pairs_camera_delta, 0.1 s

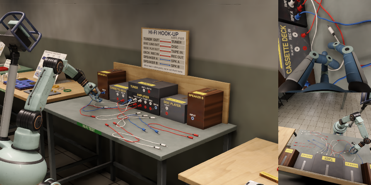R -278 48 2651, 71 70 8, -69 67 26, 28, tips 0 29 103, 16 9 147, -16 9 147. Base. Camera 745, 0 -97 -24

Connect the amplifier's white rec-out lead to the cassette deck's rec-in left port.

position x=-4 y=+3 z=-12 rotation rx=+0.0 ry=+6.3 rz=+1.6 grip=+1 index index_x=+0 index_y=+0 index_z=+0 middle middle_x=+0 middle_y=+0 middle_z=+0 | base forward=+0 left=+0 turn_left=+0.0
